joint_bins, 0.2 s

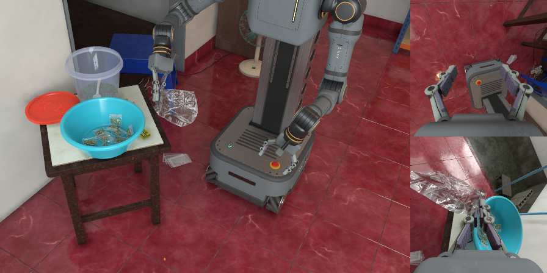R joints -8 49 123 52 -55 -41, 526 -248 706, 68 34 -65, 72 -51 48, 1. L joints 4 7 104 25 -105 3, 444 179 553, 2 -30 -95, -8 -95 30, 91. Torso joints 471. Camera 1461 429 1538, -67 -34 -66, -50 86 6

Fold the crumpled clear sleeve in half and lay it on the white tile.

138 119 122 155 112 124 1 131 135 125 157 131 131 210 128
